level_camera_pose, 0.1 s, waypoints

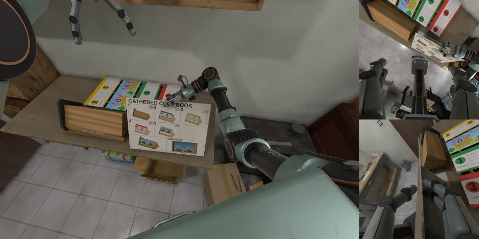R -59 516 494, -85 50 -19, 10 49 86, 9, tips 0 -12 146, 12 14 147, -12 14 147. L -213 182 452, 0 100 0, 95 0 31, 126, tips 0 75 145, 12 -74 147, -12 -74 147. Base. Camera 771, 0 79 61, 100 0 0
R485629374415550481510549586009t500500500i500500500m500500500 L447545363500600500595500531126t500500500i500500500m500500500 B500500500

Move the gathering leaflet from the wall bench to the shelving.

R485629374415550481510549586003t500504500i500496500m500496500
